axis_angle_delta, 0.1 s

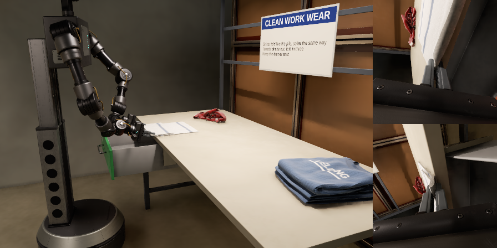R 500 -122 830, 93 19 -31, -30 -6 -95, 6. L 449 125 829, 93 20 -32, -31 -6 -95, 6. Base. Camera 432 -1898 1340, 15 96 -24, 99 -16 -1

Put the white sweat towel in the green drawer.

right position: 0.2 0.1 1.0; rotation: -0.12 0.99 0.00 1.8; gripper: 0.6
left position: 0.3 0.0 1.0; rotation: -0.14 0.58 -0.80 1.9; gripper: 0.6
base: 0.0 0.0 0.0
